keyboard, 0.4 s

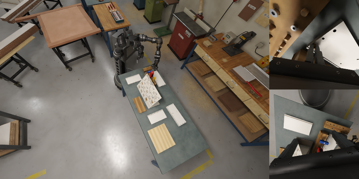R 122 1250 1175, 0 100 0, 58 0 81, 110. L 364 1539 1189, -20 94 -28, 81 0 -58, 6. Base. Camera 1575, 3 88 48, 100 -4 0

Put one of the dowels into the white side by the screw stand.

L> d1 r11 s1 x6
